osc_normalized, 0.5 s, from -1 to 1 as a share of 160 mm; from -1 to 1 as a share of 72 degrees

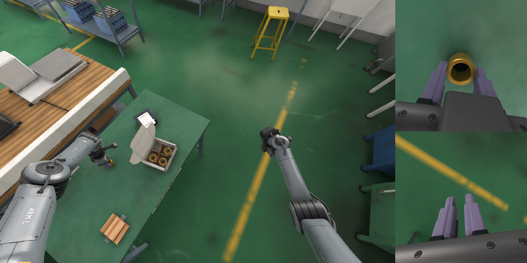R 504 -435 900, -17 -40 -90, -95 -16 26, 16. L 470 552 848, -8 13 -99, 89 46 -1, 44. Base. Head 0 63. Camera 223 0 1744, 45 0 -89, 0 -100 0

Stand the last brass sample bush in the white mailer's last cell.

[0.000, 0.000, 0.000, 0.000, 0.000, 0.000, 0.66, 0.036, -0.163, 0.521, -0.009, -0.003, -0.045, 0.27, 0.000, 0.000, 0.000, 0.000, 0.000]
